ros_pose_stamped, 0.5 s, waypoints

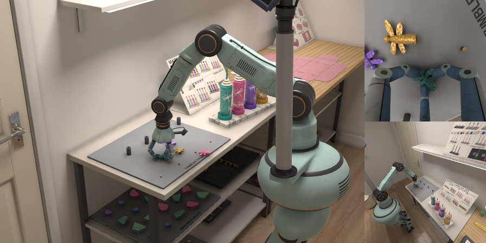R 500 131 10, -1 0 -100, -26 97 0, 27, tips 0 -21 132, 20 10 132, -19 10 131. Base. Camera -618 1521 1057, 53 -72 -44, -81 -59 0
pose: {position: {x: 0.5000, y: 0.1307, z: 0.0100}, orientation: {x: 0.130, y: -0.991, z: -0.002, w: 0.003}}
gripper: {position: 0.0271}
thumb: {thumb_x: 0.0000, thumb_y: -0.0209, thumb_z: 0.1316}
index: {index_x: 0.0195, index_y: 0.0104, index_z: 0.1315}
middle: {middle_x: -0.0192, middle_y: 0.0098, middle_z: 0.1314}
base: {forward: 0.0000, left: 0.0000, turn_left: 0.000}

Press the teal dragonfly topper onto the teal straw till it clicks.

pose: {position: {x: 0.5008, y: 0.1107, z: 0.0628}, orientation: {x: 0.027, y: -0.999, z: -0.027, w: -0.011}}
gripper: {position: 0.0118}
thumb: {thumb_x: 0.0000, thumb_y: -0.0131, thumb_z: 0.1274}
index: {index_x: 0.0082, index_y: 0.0042, index_z: 0.1249}
middle: {middle_x: -0.0080, middle_y: 0.0051, middle_z: 0.1255}
